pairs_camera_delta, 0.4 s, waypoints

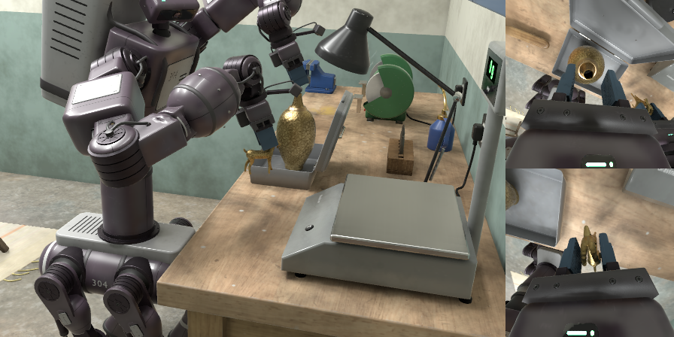R 34 -66 1299, 33 86 39, 19 34 -92, 31. L 124 -238 1481, 40 85 35, 9 34 -94, 44. Camera 1416, 3 -94 -34

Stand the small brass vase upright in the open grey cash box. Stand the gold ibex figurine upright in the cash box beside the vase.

R: position x=+28 y=-38 z=+68 rotation rx=+0.1 ry=+0.1 rz=+0.3 grip=-30 | L: position x=+29 y=-15 z=+48 rotation rx=-1.1 ry=+3.6 rz=-2.7 grip=-19
